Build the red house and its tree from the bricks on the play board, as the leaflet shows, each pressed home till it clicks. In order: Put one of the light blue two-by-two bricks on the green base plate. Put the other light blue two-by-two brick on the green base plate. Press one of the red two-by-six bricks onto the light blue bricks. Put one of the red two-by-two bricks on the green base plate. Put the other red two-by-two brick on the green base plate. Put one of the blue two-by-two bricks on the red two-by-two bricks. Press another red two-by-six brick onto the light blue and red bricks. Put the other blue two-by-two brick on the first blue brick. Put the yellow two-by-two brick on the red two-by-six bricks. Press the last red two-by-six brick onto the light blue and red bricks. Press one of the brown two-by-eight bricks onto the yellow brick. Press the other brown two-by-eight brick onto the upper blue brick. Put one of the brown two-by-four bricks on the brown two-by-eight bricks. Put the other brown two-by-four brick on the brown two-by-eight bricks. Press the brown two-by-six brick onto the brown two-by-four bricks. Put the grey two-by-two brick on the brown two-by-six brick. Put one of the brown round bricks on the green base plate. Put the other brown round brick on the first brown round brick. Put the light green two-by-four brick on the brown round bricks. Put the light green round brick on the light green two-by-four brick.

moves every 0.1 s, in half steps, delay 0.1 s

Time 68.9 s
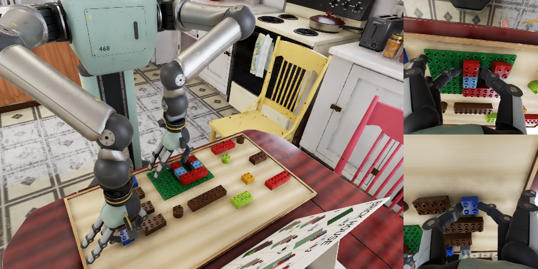C536 R461654347500600500418500443025t500477644i523593637m500520646r477593637e402549380 L489649412501600500582500557042t500531644i523412639m500471646r477409638e531546463

R505470515500504500500i500497502r500497502 L562466496500516500500i500490493r500489492
R517460538497516499500t500524490i500497502r500497502 L589474495500534500500i500491494r500494495
R530458564497530499500 L603482492503552501500i500493494r500497497
R536462581497548499500i500497502r500497502 L607486493503562501500r500498498
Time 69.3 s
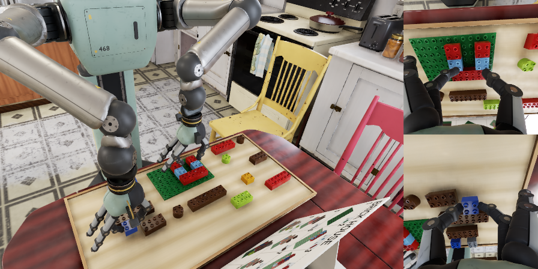C536 R465646354501600499412500453025t500477644i523590639m500520646r477590639e400545380 L506643411500600500593500536043t500531645i523400631m500470647r477399631e537540470

R539470588495562498500 L607490493502566499500e512478521
R540480592495566498500 L605492491500568500500
R542484591496568499500e546490518 L604494489500568500500e508498512
R545488593496570501500e562476527 L607498491500568500500e509512508
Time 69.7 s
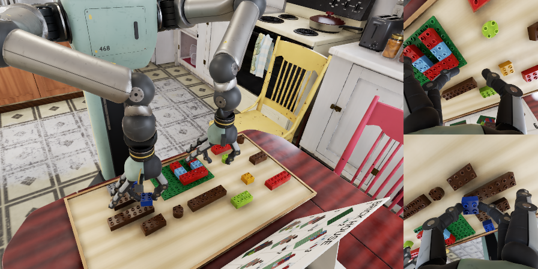C536 R473641373500600495400500499025t500477644i523588641m500520646r477588641e405544382 L530641409500600500599500486043t500531645i523398629m500471647r477397629e540537475

R543488593494570502500e567476534 L606500493500566500500e509522501
R543492593494568502500e570482537 L604500494501566497500e505528496
R543494593496568501500e574484544 L603500492501568497500e497530486
R542496591496570501500e574488551 L602504488500564500500e490536476
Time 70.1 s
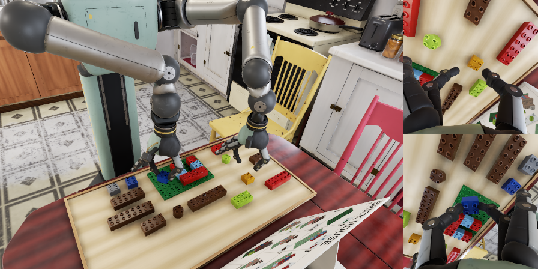C536 R483640394496600492413500549025t500477644i523588641m500520646r477588641e420538390 L554642407500600500580500440043t500531645i523398629m500471647r477397629e542541475

R539498588496566501500e572490556 L600508489500556500500e484548465
R538500586497554503500e567500553 L593512493501540497500
R535502577499538503500e557502550 L574516494499520498500
R526506563500522500500e545500544 L542518494499508498500e469550460
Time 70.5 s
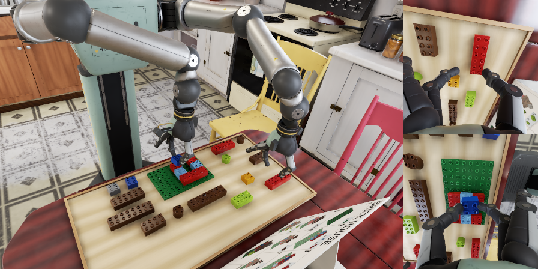C536 R492640412490599493439500579025t500477644i523588641m500520646r477588641e434537402 L574645405499600500559501419043t500531645i523398629m500471647r477397629e537550468

R518510545e531504529 L512516498e482542479
R508514525e518512515 L498510501
R501518508
R496514501
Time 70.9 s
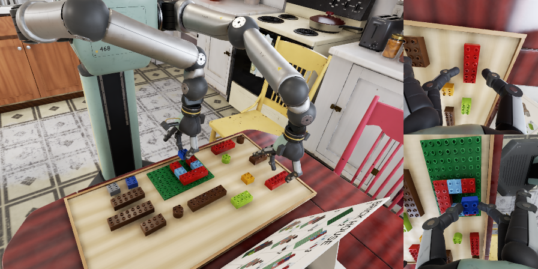C536 R495643418490599493442500582025t500477644i523588641m500520646r477588641e438538406 L576648404500600500558500419043t500531645i523398629m500471647r477397629e536555466

R496508499
R498504501500502500500
R498500501
hold
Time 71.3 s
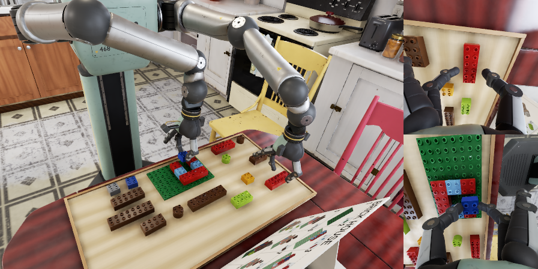C536 R495645418490599493443500582025t500477644i523588641m500520646r477588641e439539406 L576648404500600500558500419043t500531645i523398629m500471647r477397629e536555466

hold
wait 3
L493498504
hold
hold
